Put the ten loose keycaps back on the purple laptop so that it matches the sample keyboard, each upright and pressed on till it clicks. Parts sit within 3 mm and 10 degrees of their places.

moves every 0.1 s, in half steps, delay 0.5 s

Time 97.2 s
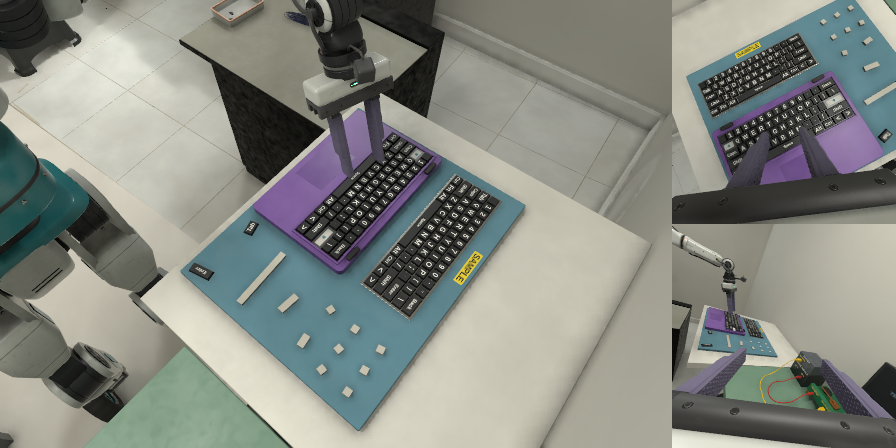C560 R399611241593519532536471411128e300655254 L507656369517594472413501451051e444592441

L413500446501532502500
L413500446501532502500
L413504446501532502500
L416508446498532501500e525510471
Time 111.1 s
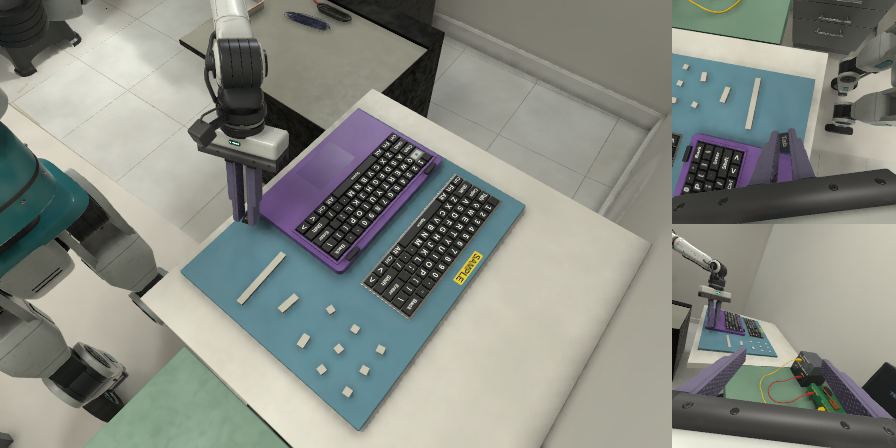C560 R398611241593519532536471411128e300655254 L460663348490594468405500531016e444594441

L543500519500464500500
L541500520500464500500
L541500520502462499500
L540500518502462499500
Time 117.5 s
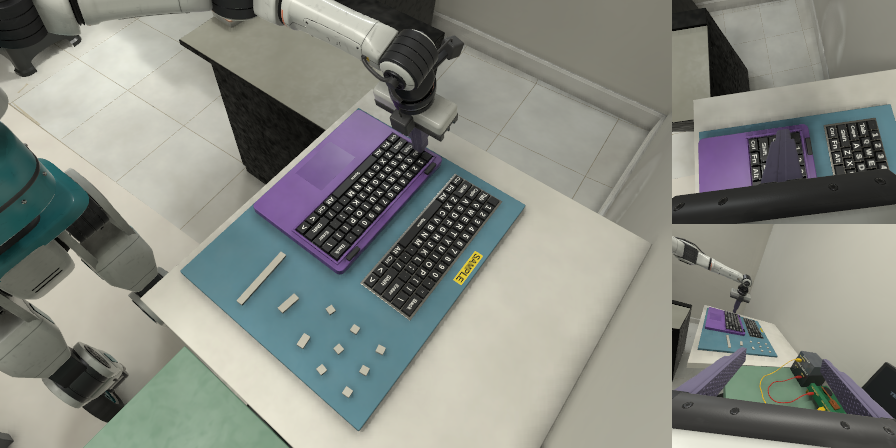C560 R399611241593519532536471411128e300655254 L537666390521594525577500436000e460601414

L500518500501500502500
hold
hold
L497500500500502500500
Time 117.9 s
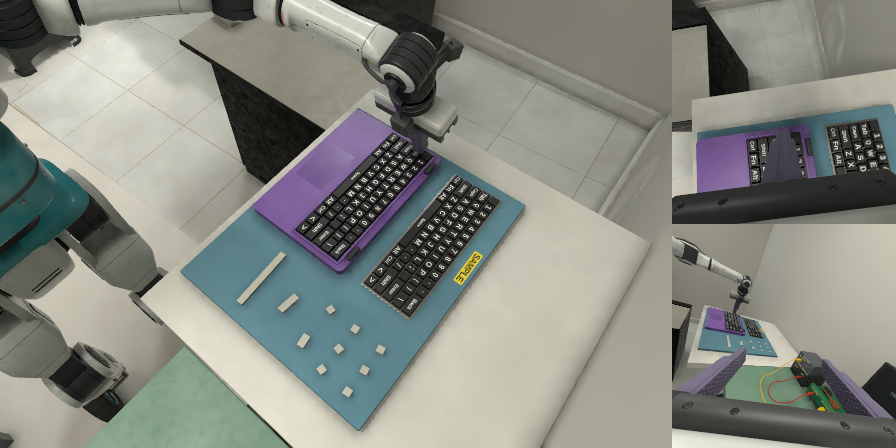C560 R398611241593519532536471411128e300655254 L537667390521594525577499436000e460601414

L497486500500506500540
L494468505500516500540
L487456509500524500540
L479458516498530501540
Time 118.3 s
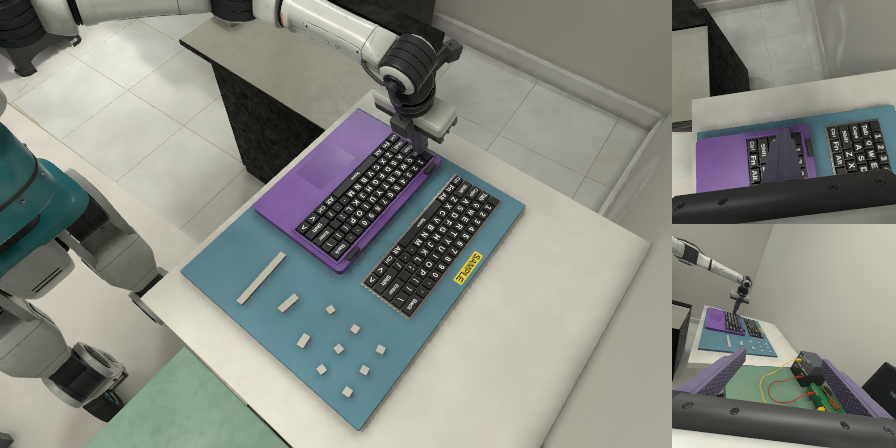C560 R398611241593519532536471411128e300655254 L537668390522594526577500437000e460602414

L474462519498534501535
L468464525500534500500
L464466526501534502500
L463470527501534502500
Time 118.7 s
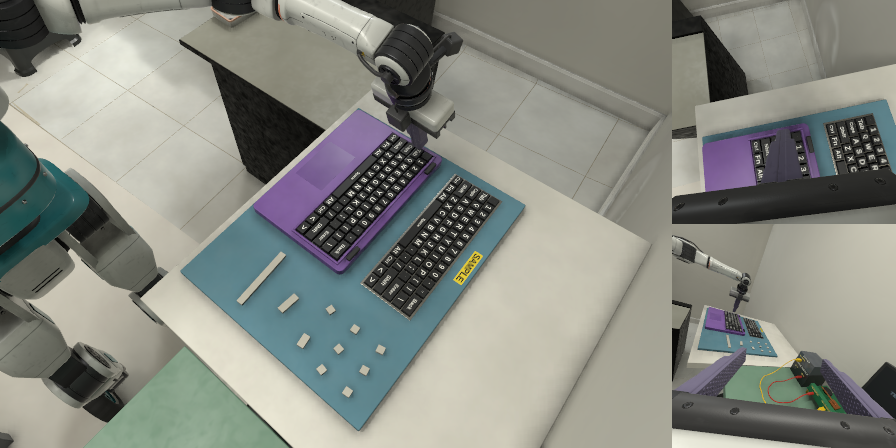C560 R399611241593519532536471411128e300655254 L536663391524594524572500430000e459600417

L464472526498534501500
L463472527498534501500
L463472527500534500500
L463472524500534500500
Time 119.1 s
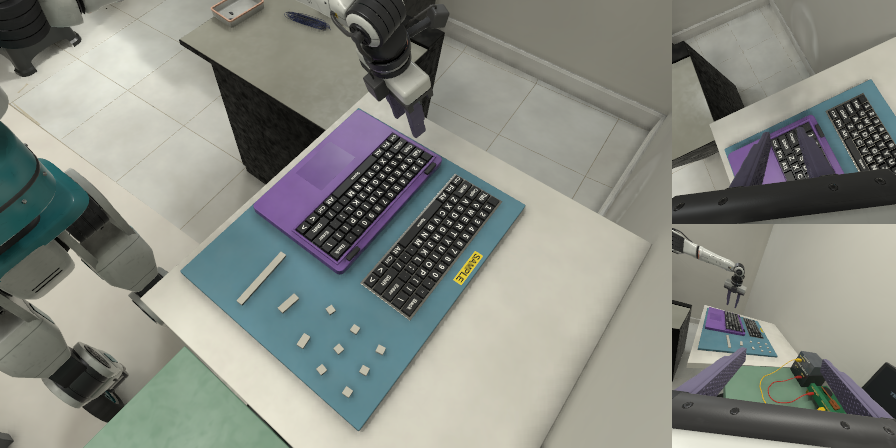C560 R399611241593519532536471411128e300655254 L530655395530594518552500415045e453596429

L463472524500534503500
L466474524500536503500
L469476522498534501500
L475482517500532500500
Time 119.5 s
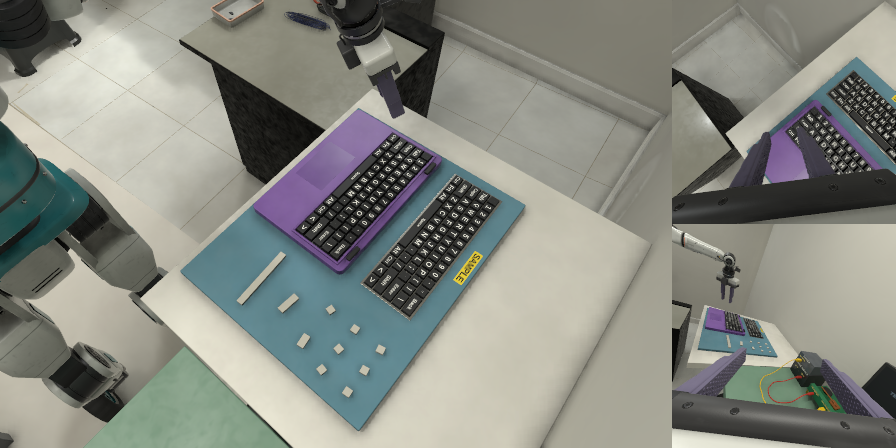C560 R399611241593519532536471411128e300655254 L522648401533594509528500404045e444591442

L481488511500528500500e470496518
L490494506498518501500
L495496504
L498500501501502502500
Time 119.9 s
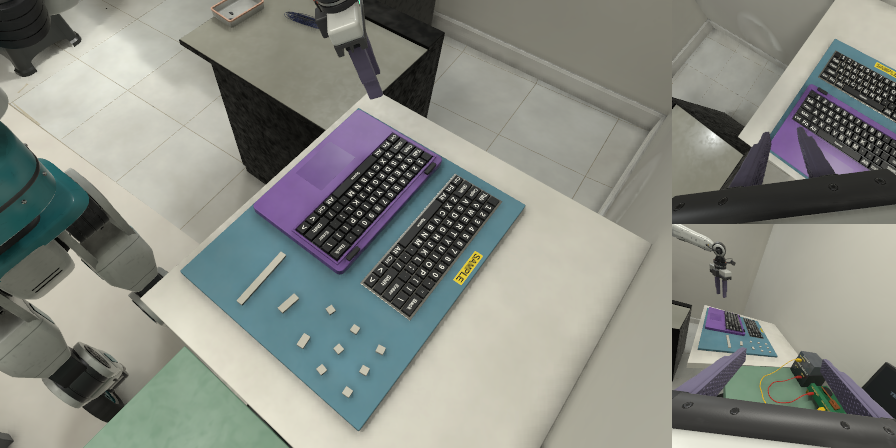C560 R399611241593519532536471411128e300655254 L514642406534594501501500400045e433585451

L500500500
L502500499500500500500
hold
hold
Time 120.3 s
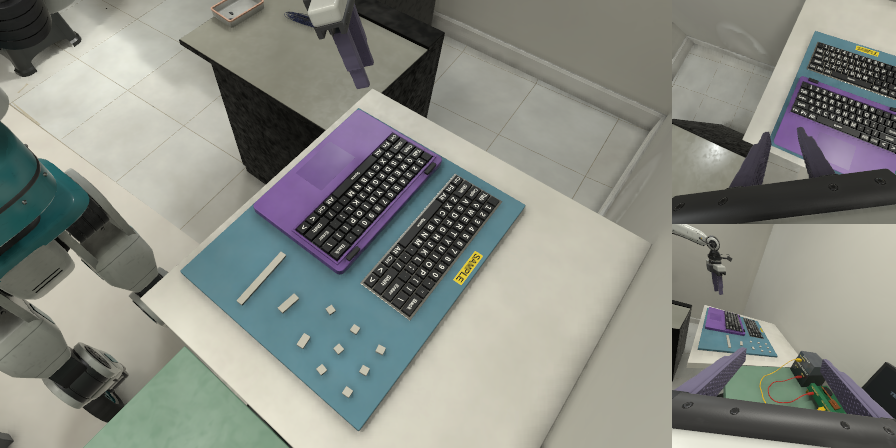C560 R399611241593519532536471411128e300656254 L510640409534594494484500401045e426584455

hold
hold
hold
hold
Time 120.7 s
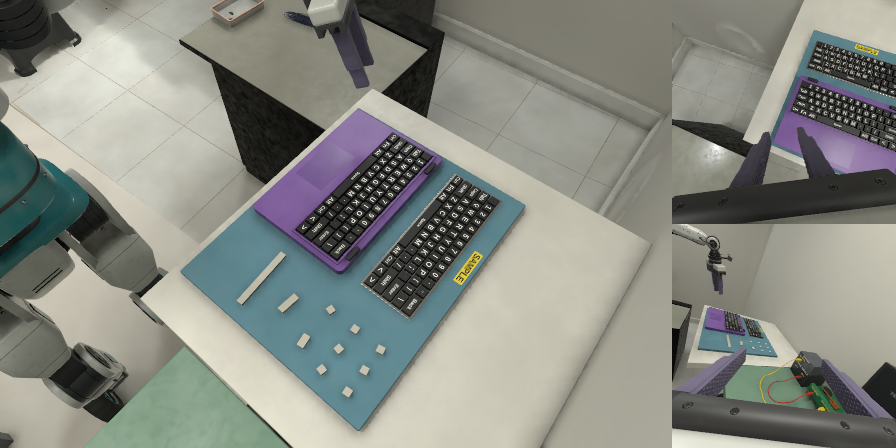C560 R399611241593519532536471411128e300655254 L510640409533594494483500401045e426584455

hold
hold
hold
hold
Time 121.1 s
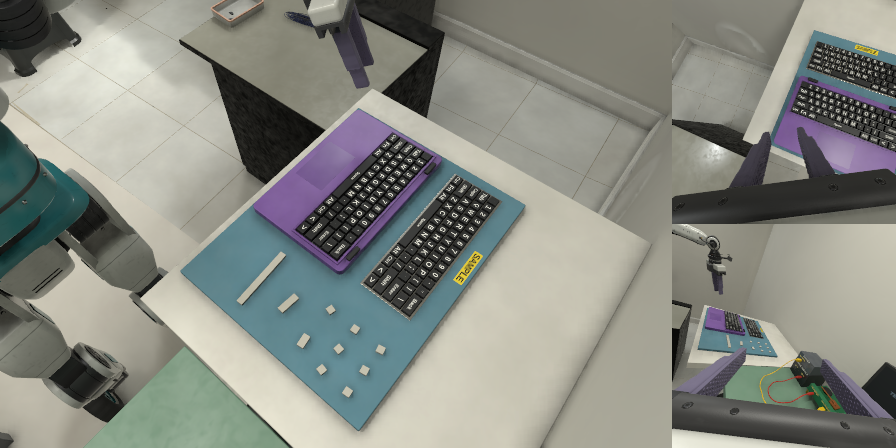C560 R399611241593519532536471411128e300656254 L510640409534594494483500401045e426584455

hold
hold
hold
hold
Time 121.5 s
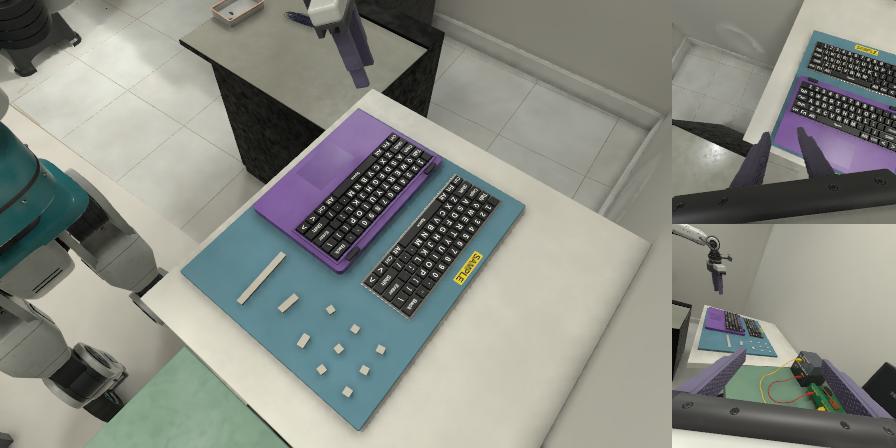C560 R399611241593519532536471411128e300656254 L510640409534594494484500401045e426584455

done
